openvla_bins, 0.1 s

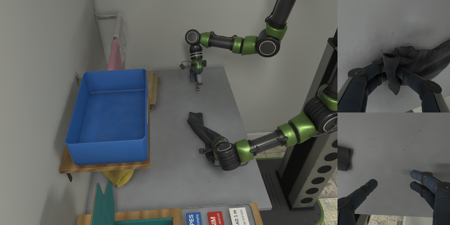R 142 -149 1481, 3 73 68, -21 -66 72, 60, tips 0 -39 145, 12 38 147, -12 37 146. L 203 192 1218, 1 46 89, -5 -89 46, 0, tips 0 9 143, 12 -9 145, -12 -8 145. Base. Camera 1001, -3 -73 -68

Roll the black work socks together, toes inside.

128 128 128 128 128 128 121 128 128 128 128 128 128 128 128 128 128 126 127 120 128 128 0 128 128 128 128 128 128 128 128 128 128 128 128
